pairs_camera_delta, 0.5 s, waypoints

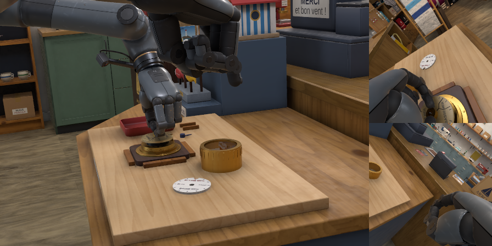R 15 -31 532, 14 94 31, 80 -29 53, 0, tips 35 77 95, 30 110 120, 6 40 65, -13 38 60. L -53 23 1037, 5 96 27, -48 -22 85, 4, tips 17 -31 107, 25 -59 109, 6 -44 70, -13 -40 62. Camera 1195, -7 -96 -26

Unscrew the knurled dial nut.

R: position x=+0 y=+0 z=+0 thumb thumb_x=+0 thumb_y=+0 thumb_z=+0 index index_x=+0 index_y=+0 index_z=+0 middle middle_x=+0 middle_y=+0 middle_z=+0 ring ring_x=+0 ring_y=-1 ring_z=+1 | L: position x=-1 y=-1 z=+5 rotation rx=-2.7 ry=-45.9 rz=-13.1 grip=-4 thumb thumb_x=+1 thumb_y=-5 thumb_z=-2 index index_x=-1 index_y=+8 index_z=-4 middle middle_x=+0 middle_y=+0 middle_z=-5 ring ring_x=+0 ring_y=-1 ring_z=-4
